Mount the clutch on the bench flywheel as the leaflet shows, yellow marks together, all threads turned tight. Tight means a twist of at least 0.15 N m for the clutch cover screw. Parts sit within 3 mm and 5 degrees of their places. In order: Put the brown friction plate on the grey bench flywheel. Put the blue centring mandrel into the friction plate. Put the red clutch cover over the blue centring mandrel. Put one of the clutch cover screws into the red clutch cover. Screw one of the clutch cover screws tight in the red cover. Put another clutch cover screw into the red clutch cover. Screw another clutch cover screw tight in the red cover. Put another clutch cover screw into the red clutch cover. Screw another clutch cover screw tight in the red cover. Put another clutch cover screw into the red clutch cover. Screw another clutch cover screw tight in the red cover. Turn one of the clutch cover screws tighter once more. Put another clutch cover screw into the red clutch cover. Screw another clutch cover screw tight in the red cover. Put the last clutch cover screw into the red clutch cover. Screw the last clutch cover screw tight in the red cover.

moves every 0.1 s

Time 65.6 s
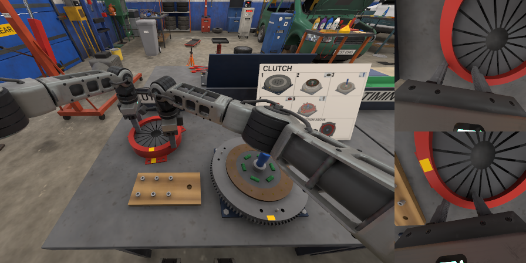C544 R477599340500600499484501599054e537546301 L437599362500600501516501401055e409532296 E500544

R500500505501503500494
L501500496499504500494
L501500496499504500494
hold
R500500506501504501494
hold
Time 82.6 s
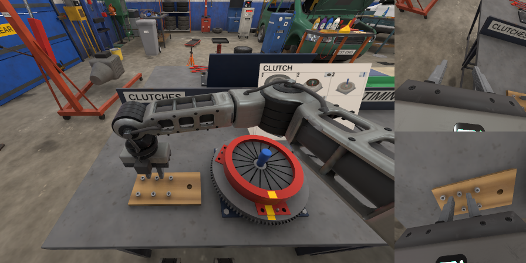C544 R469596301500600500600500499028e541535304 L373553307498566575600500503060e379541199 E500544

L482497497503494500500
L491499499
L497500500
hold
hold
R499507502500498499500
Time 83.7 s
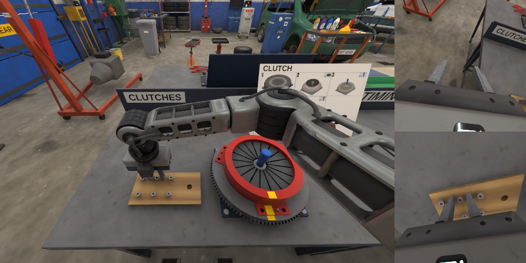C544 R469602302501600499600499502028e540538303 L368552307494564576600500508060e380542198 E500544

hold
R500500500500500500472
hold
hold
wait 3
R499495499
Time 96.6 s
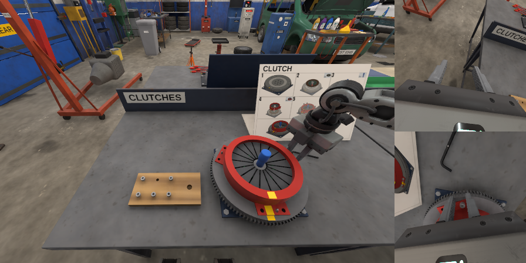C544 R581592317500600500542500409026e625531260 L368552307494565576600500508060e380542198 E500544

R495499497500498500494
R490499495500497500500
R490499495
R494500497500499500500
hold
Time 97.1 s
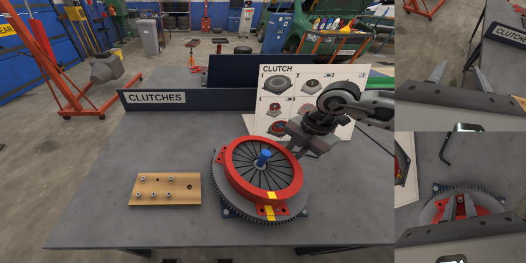C544 R578591315500600500544500410020e625531261 L368552307494565576600500508060e380542198 E500544

hold
R500500500500500500480
hold
hold
hold
R500500500500501500500
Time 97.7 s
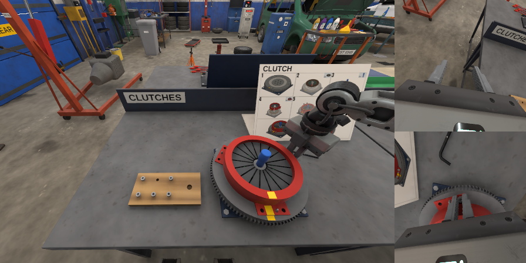C544 R578591315500600500545500411011e625531261 L368552307494564576600500508060e380542198 E500544

R500500500500508500500
R500500500500516500500
R500500500500519500500
R500500500500520500500
R500500500500521500500
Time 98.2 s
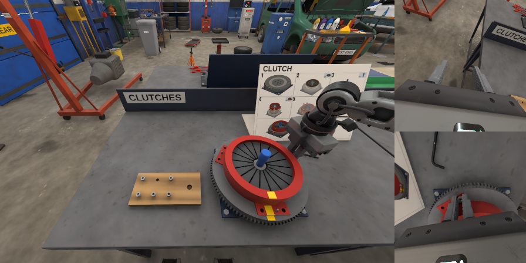C544 R578591315500600500518500402011e625532261 L368552307494564576600500508060e380542198 E500544

R500500500500520500500
R500500500500513500500
R500500500500505500510
hold
hold
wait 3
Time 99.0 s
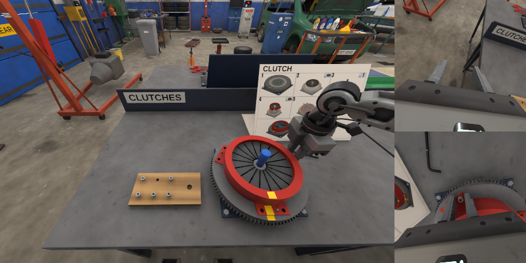C544 R578591315500600500503500400022e625532261 L368552307494564576600500508060e380542198 E500544

R502485501500497500500
R503470501500493500500e501489499
R497461500500487500500e499486502 Le500499499
R487460497500482500506
R467467492500480500500
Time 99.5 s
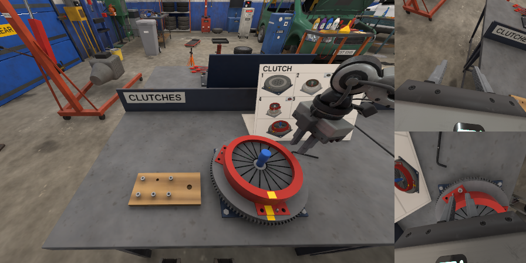C544 R576576315500600500520500402028e624527262 L368552307494565576600500508060e380541197 E500544

R450476488500479500500
R441485486500478500500
R440490485500478500500
R439496485500478500500e467493541
R439503486500478500500e461493541
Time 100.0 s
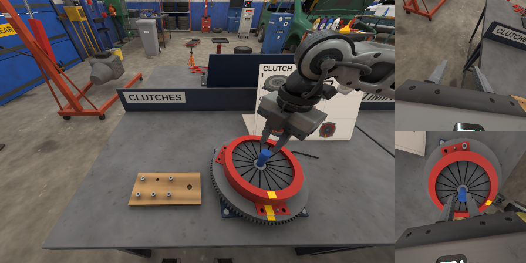C544 R549568308500600500554500416028e612523280 L368552307494565576600500508060e380541197 E500544

R439511486499478500500
R440516486499479501500
R441519486500479501500
R441520485500478501500
R441520486500478501500
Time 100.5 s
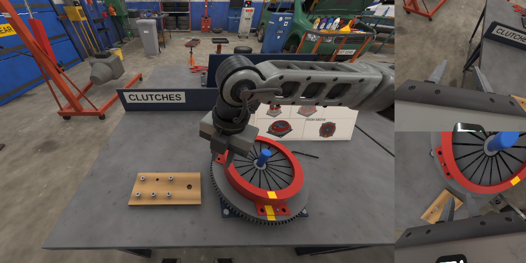C544 R517575300501600500583499444028e585525299 L368552307494565576600500508060e380541198 E500544

R441520486500478500500
R441520486500478500500
R442520486500479501500
R444519487500479501500
R448519488501480501500
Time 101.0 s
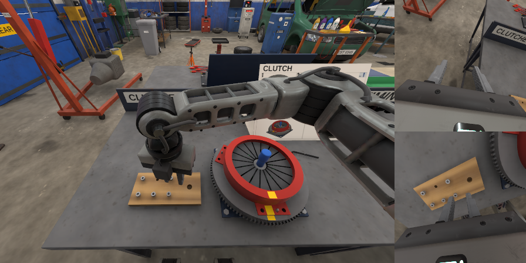C544 R483587292501600499599499485028e553531305 L368552307494565576600500508060e380541198 E500544

R459518490501485501500
R472517494500490501500
R485515498500494501500
R495512499
R499507500
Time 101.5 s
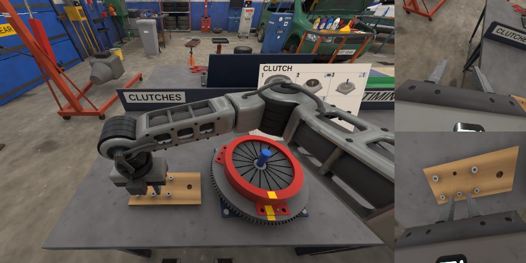C544 R469596289500600500600500503028e540535303 L368552307494565576600500508060e380541198 E500544

hold
hold
hold
R499507502500501500500
R498513503
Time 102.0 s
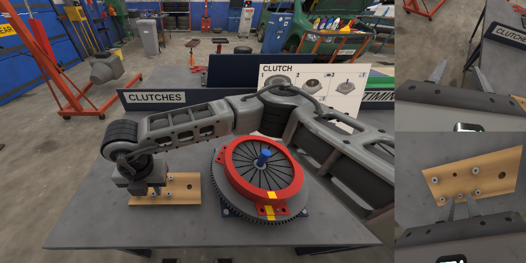C544 R469598289500600500600500502028e540536303 L368552307494564576600500508060e380541198 E500544

R499513502
R499509501
hold
hold
hold
R500500500500501500472
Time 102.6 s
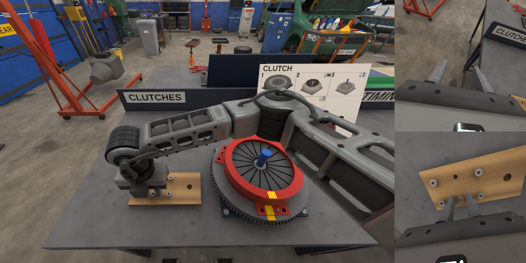C544 R469601290500600500600500502028e539538303 L368552307494564576600500508060e380541198 E500544

hold
hold
hold
hold
hold
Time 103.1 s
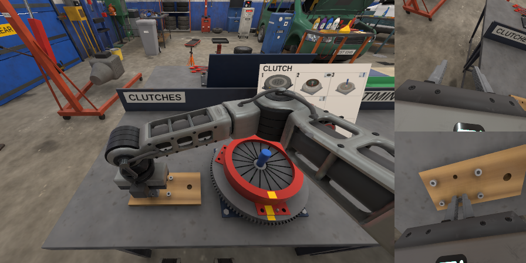C544 R469601290500600500600500501012e539538303 L368552307494564576600500508060e380541198 E500544

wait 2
R501495500
R501489500
R500485500
R501484501499501500500
R509480504500504500500
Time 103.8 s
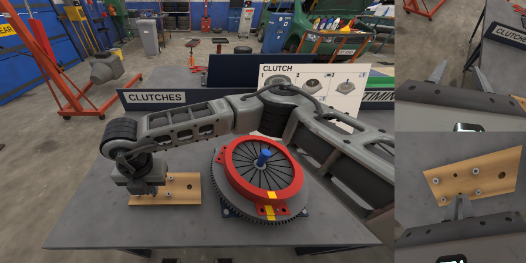C544 R469596290500600500600500500012e540535303 L368552307494564576600500508060e380541198 E500544

R521477508500506500500
R536477514500508500500
R548478518499510500500
R554479520500511499500
R554479520500511499500
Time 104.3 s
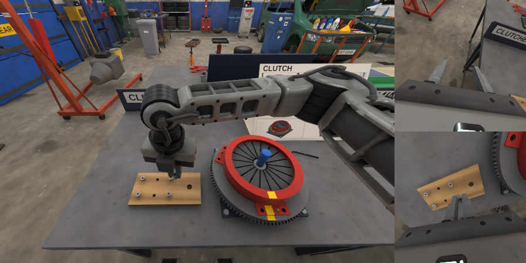C544 R489584297500600500599500485012e561529305 L368552307494564576600500508060e380541197 E500544

R554479520500511499500
R554479520499511500500
R556483521500510500500
R556487521500510499500
R557492521500511499500
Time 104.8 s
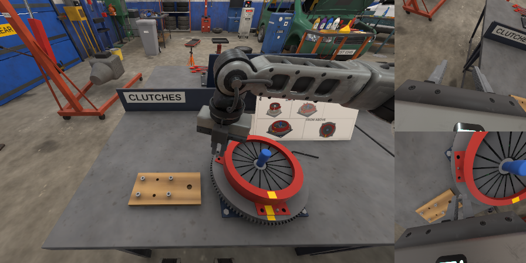C544 R519574308500600500594500465012e590525298 L368552307494564576600500508060e380541198 E500544

R557496521500511499500
R558498521500510500500e540499471
R558498522500510500500e536498470
R557498522500511499500
R557499522500511499500
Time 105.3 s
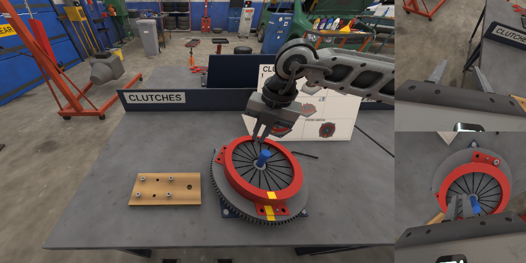C544 R549573320500600499585500447012e611525282 L368552307494564576600500508060e380541197 E500544

R554498521500510500500
R549501518500509500500
R533511511500506499500
R516523505500503499500
R504528501
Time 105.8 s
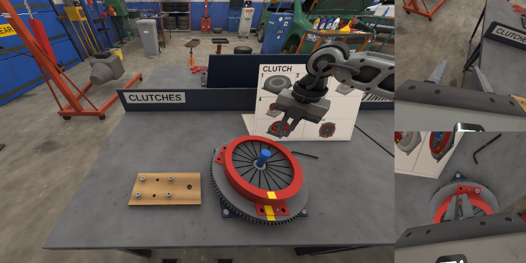C544 R570577327500600499577499436012e618528274 L368552307494564576600500508060e380541197 E500544

R499526499501501500500
R498520498
R498513499
R499506500
hold
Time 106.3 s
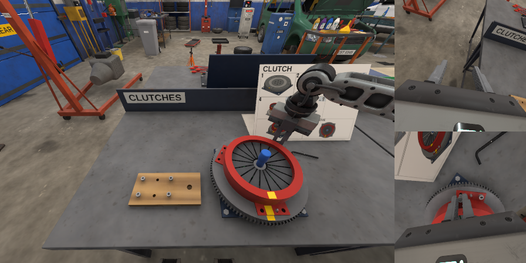C544 R570586327500600500577500436012e618531273 L368552307494565576600500508060e380541197 E500544

hold
hold
R500501500
R501502500
R501503500
R501505500
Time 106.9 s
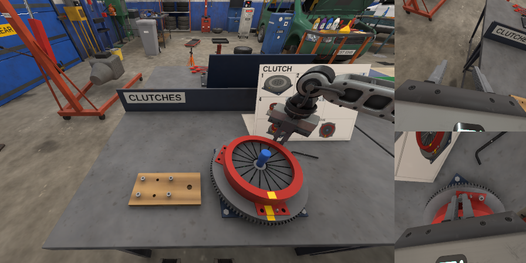C544 R570587327500600500577500436012e618531273 L368552307494565576600500508060e380541197 E500544

R500506500
R500505500
R500505500
R500505500
R500505500
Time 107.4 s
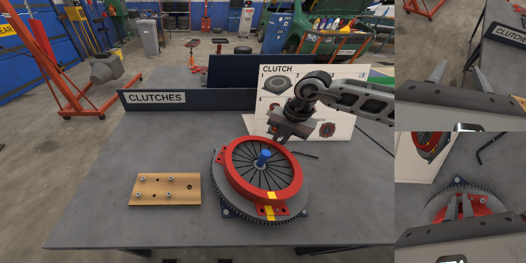C544 R570590327500600500577500436012e618532273 L368552307494564576600500508060e380541197 E500544

R500505500
R500505499
R500507500
R500500500
hold
